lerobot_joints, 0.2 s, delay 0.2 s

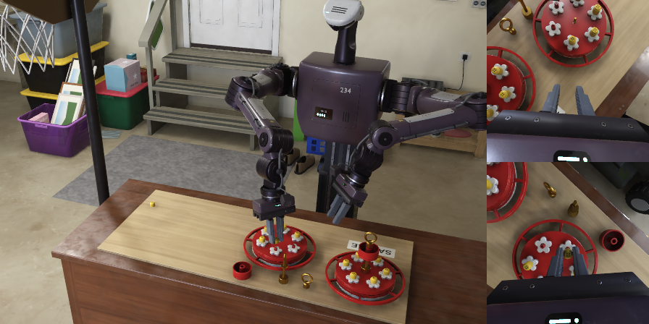R joints 99 6 -108 56 -69 16 93, 636 -13 98, 14 16 -98, 77 -64 0, 16. L joints 111 51 -115 121 -53 -1 109, 476 112 108, 27 -32 -91, -76 -65 0, 28. Torso joints 827. Base. Camera 1754 374 954, -81 -36 -46, -41 91 1
{"right_j1.pos": 99.3, "right_j2.pos": 6.4, "right_j3.pos": -107.6, "right_j4.pos": 56.0, "right_j5.pos": -68.6, "right_j6.pos": 16.3, "right_j7.pos": 93.1, "right_grip.pos": 15, "left_j1.pos": 110.7, "left_j2.pos": 51.3, "left_j3.pos": -114.6, "left_j4.pos": 120.5, "left_j5.pos": -52.7, "left_j6.pos": -1.2, "left_j7.pos": 108.6, "left_grip.pos": 25, "t1.pos": 827.0, "forward.pos": 0.0, "left.pos": 0.0, "turn_left.pos": 0.0}

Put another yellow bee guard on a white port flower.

{"right_j1.pos": 96.8, "right_j2.pos": 6.5, "right_j3.pos": -108.0, "right_j4.pos": 56.1, "right_j5.pos": -66.8, "right_j6.pos": 14.5, "right_j7.pos": 93.1, "right_grip.pos": 0, "left_j1.pos": 110.7, "left_j2.pos": 51.4, "left_j3.pos": -114.6, "left_j4.pos": 120.6, "left_j5.pos": -52.7, "left_j6.pos": -1.2, "left_j7.pos": 108.6, "left_grip.pos": 25, "t1.pos": 827.0, "forward.pos": 0.0, "left.pos": 0.1, "turn_left.pos": 0.0}
